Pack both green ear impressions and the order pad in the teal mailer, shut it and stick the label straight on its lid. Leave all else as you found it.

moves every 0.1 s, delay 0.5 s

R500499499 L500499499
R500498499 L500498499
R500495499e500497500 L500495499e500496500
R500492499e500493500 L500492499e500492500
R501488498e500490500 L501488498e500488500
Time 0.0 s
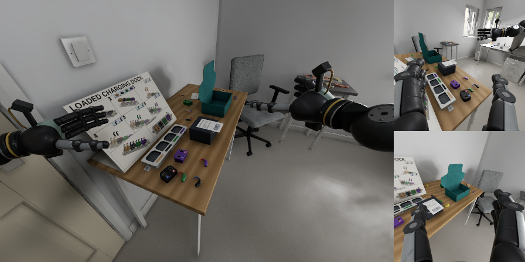C538 R560543351475520595592474530126t500425645i523574647m500574647r477574647e635571270 L435556326588507547548500412126t500576645i523426647m500426647r477426647e371605240 E500538

R500485498e500486500 L501485498e500485500
R500481499e500482500 L500480499e500481500
R500478499e499479501 L500478499e499478501
R500474499e499477503 L500475499e498477502
R500474499e499477504 L500475499e498477503
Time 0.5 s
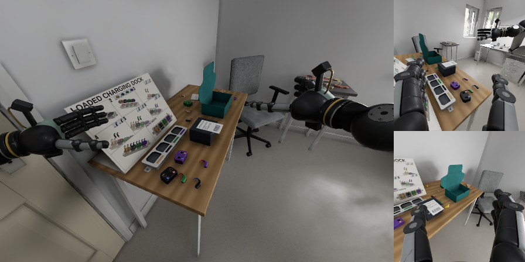C538 R561543351475520595592474530126t500425645i523574647m500574647r477574647e635571271 L435556326588507547548500412126t500576645i523426647m500426647r477426647e371605240 E500538

R500477499e499479502 L500477499e499479502
R501480499e500481500 L501479499e500480500
R501481498e500482500 L501480499e500481500
R500479498e499481501 L500479499e500480501
R500478499e499480501 L500478499e500479501
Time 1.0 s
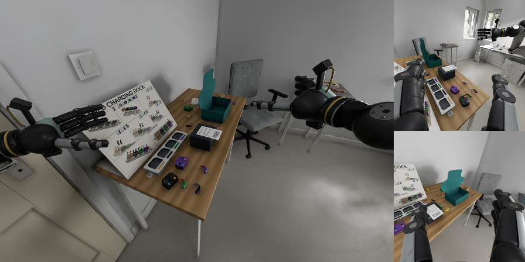C538 R560541351475520595592474530126t500425645i523574647m500574647r477574647e634571271 L435554326588508547548500412126t500576645i523426647m500426647r477426647e371605241 E500538

R500479499e500481500 L500480499e500479499
R500479499e500480500 L500479498e500479500
R500479498e500481500 L500479498e500480500
R501478499e499480501 L501478499e500479501
R501479499e499481500 L501479499e500479500
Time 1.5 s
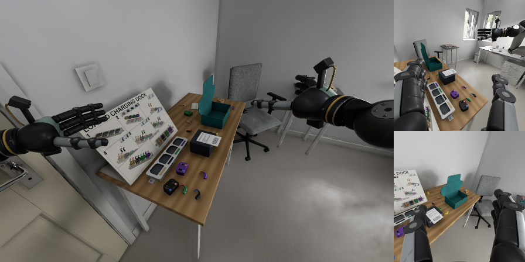C538 R560541351475520595592474530126t500425645i523574647m500574647r477574647e634570272 L435554326588507547548500412126t500576645i523426647m500426647r477426647e371604241 E500538

R500478499e500479501 L500478499e500478500
R500478498e500479500 L500478499e500479500
R500477498e500479501 L500477498e499478501
R500479499e499481501 L500479498e500479500
R500478499e499480501 L500478499e500478500
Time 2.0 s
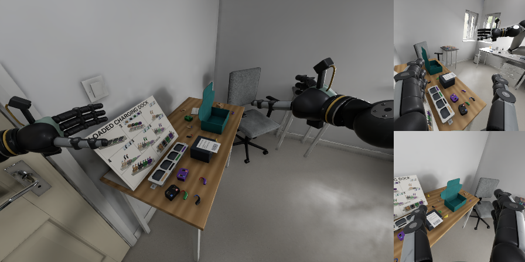C538 R561541351475520595592474530126t500425645i523574647m500574647r477574647e634570271 L435554326588507547548500412126t500576645i523426647m500426647r477426647e371604241 E500538

R500478499e500480500 L500479499e500479500
R500478498e500480500 L501478499e500479501
R501478498e500480501 L501478499e500478501
R501479499e500480500 L500478499e500478500
R500479499e500481500 L500480498e500479499
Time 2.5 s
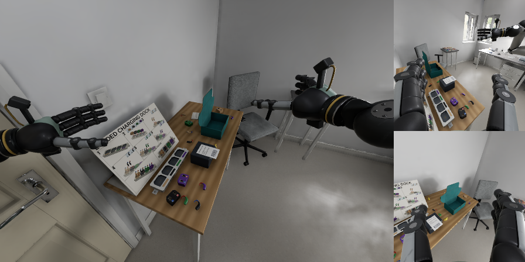C538 R560541351475520595592474530126t500425645i523574647m500574647r477574647e634570272 L435554326588507547548500412126t500576645i523426647m500426647r477426647e371604241 E500538

R500477498e499479501 L500478498e500479500
R500477498e499479501 L500477498e500478501
R500479499e500480500 L500478499e500478501
R500477499e500479501 L501477499e499478501
R501478498e499480501 L501478499e499478501
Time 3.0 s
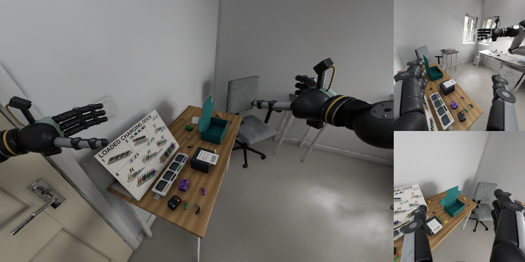C538 R561541351475520595592474530126t500425645i523574647m500574647r477574647e634570271 L435554326588508547548500412126t500576645i523426647m500426647r477426647e371604241 E500538

R501479498e499481500 L500479498e500479500
R500479499e500480500 L500479498e500479500
R500479499e500480500 L500479499e500479500
R500481498e500483499 L500481499e501480499
R500485498e500487497 L500485499e502483498
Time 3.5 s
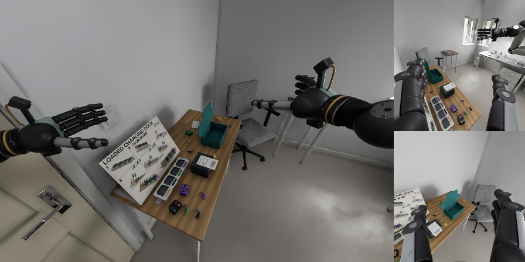C538 R561541351475520595592474530126t500425645i523574647m500574647r477574647e634570271 L435554326588508547548500412126t500576645i523426647m500426647r477426647e371604241 E500538

R500489498e500491498 L501490498e501488498
R500493499e500494500 L501493498e500493500
Re499498502
hold
hold
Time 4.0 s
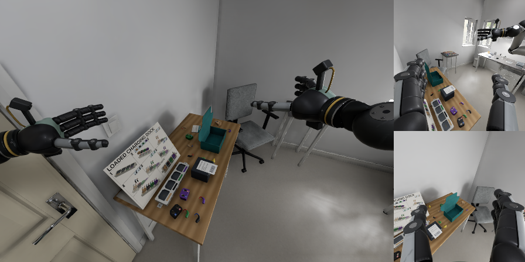C538 R560543351475520595592474530126t500425645i523574647m500574647r477574647e635571270 L435555326588507547548500412126t500576645i523426647m500426647r477426647e371605240 E500538

R501498498
hold
hold
B501498502
B502494505
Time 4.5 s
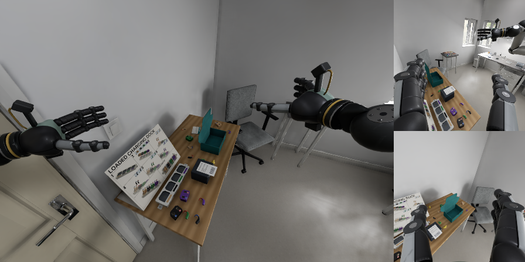C538 R560543351475520595592474530126t500425645i523574647m500574647r477574647e635571270 L435556326588507547548500412126t500576645i523426647m500426647r477426647e371605240 E500538

B503490508
B504486511
B506481515
B507477519
B509473522
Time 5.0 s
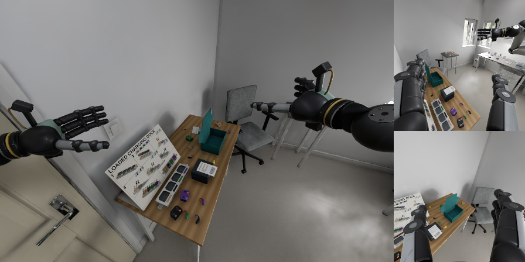C538 R561543351475520595592474530126t500425645i523574647m500574647r477574647e635571270 L435556326588507547548500412126t500576645i523426647m500426647r477426647e372605240 E500538

B510470525
B511466528
B512462530
B514459533
B515456537
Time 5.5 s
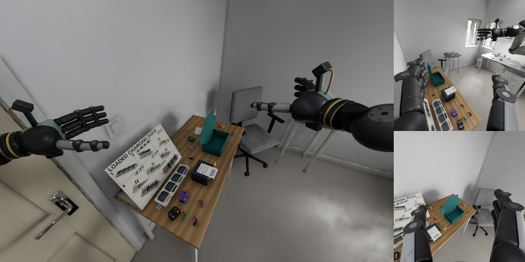C538 R561543351475520595592474530126t500425645i523574647m500574647r477574647e634571269 L435556326588507547548500412126t500576645i523426647m500426647r477426647e370605241 E500538

B516453539
B517449542
B519446545
B520443547
B521440548
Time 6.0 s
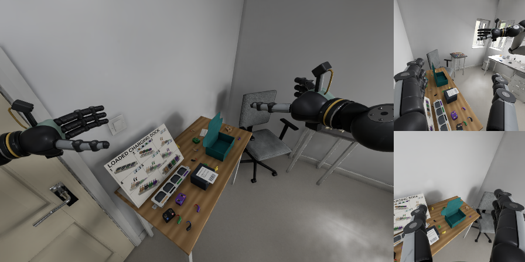C538 R561543351475520595592474530126t500425645i523574647m500574647r477574647e635571271 L435556326588507547548500412126t500576645i523426647m500426647r477426647e371605241 E500538

B521439550
B522437552
B523436553
B524434555
B524432556
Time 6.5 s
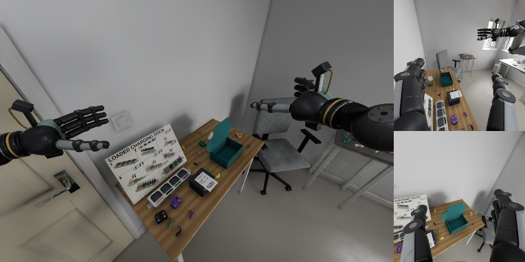C538 R561543351475520595592474530126t500425645i523574647m500574647r477574647e635571271 L435556326588507547548500412126t500576645i523426647m500426647r477426647e372605241 E500538

B524432556
B525430558
B525430559
B525429559
B526429559
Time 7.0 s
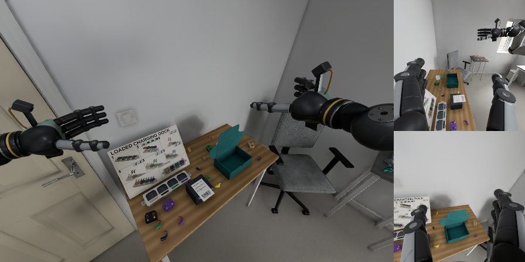C538 R561543351475520595592474530126t500425645i523574647m500574647r477574647e635571271 L435556326588507548548500412126t500576645i523426647m500426647r477426647e371605241 E500538

B526429558
B525430558
B525430558
B525430558
B525432557
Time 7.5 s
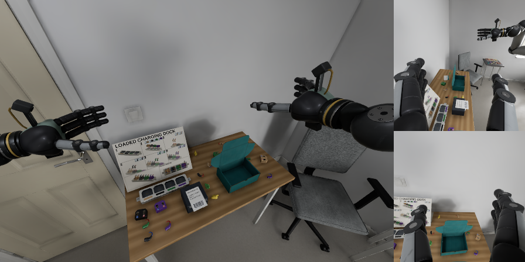C538 R561543351475520595592474530126t500425645i523574647m500574647r477574647e635571271 L435556327588507548548500412126t500576645i523426647m500426647r477426647e371605241 E500538

B524433556
B523434554
B523436553
B522438551
B521439550
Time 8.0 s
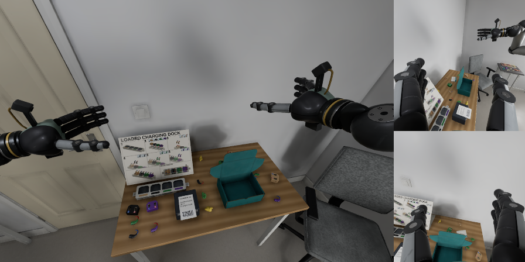C538 R560543351475520595592474530126t500425645i523574647m500574647r477574647e634571271 L435556326588507548548500412126t500576645i523426647m500426647r477426647e371605241 E500538

B520442548
B519446545
B518448543
B517451541
B516454538
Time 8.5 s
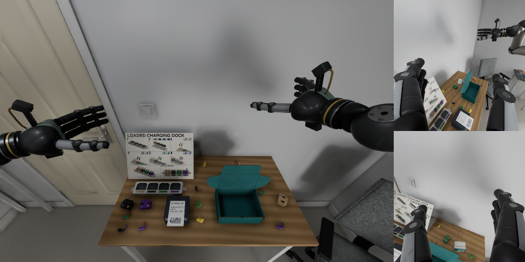C538 R561543351475520595592474530126t500425645i523574647m500574647r477574647e635571270 L435556326588507548548500412126t500576645i523426647m500426647r477426647e371605240 E500538

B514457535
B513460533
B512463530
B511467526
B509471523
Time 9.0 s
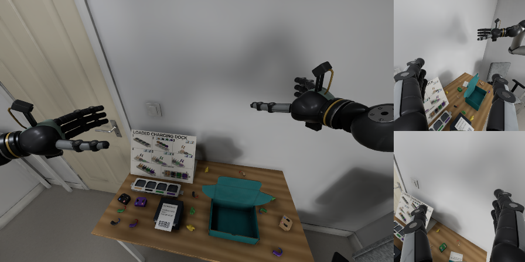C538 R560543351475520595592474530126t500425645i523574647m500574647r477574647e634571270 L435556326588508548548500412126t500576645i523426647m500426647r477426647e371605240 E500538

B508475521
B507480517
B505484514
B504487510
B502491507
